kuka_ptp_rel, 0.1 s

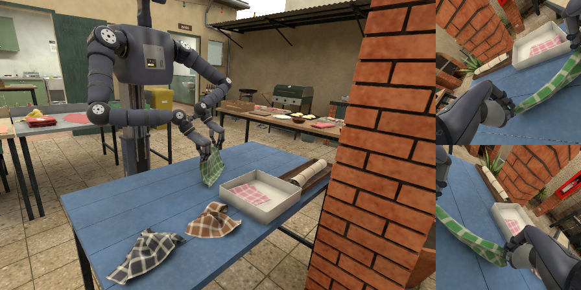R joints 25 23 -62 97 8 -56 41, 477 -16 136, 6 3 -100, 90 43 6, 0, tips 21 45 123, 22 57 128, 6 48 125, -13 47 121, -27 49 110. L joints 44 46 -100 117 -1 -80 110, 397 184 135, 5 0 -100, -96 -27 -5, 0, tips 17 -39 124, 22 -53 126, 4 -52 125, -13 -47 122, -27 -49 110. Torso joints 922. Base. Camera 1105 -740 529, -57 75 -32, 79 62 4

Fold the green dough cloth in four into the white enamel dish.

R: PTP_REL {A1 -1.31, A2 0.57, A3 -0.20, A4 0.62, A5 -1.57, A6 0.41, A7 0.71}
L: PTP_REL {A1 -1.07, A2 -0.66, A3 -0.68, A4 -0.14, A5 -1.42, A6 -0.89, A7 0.87}
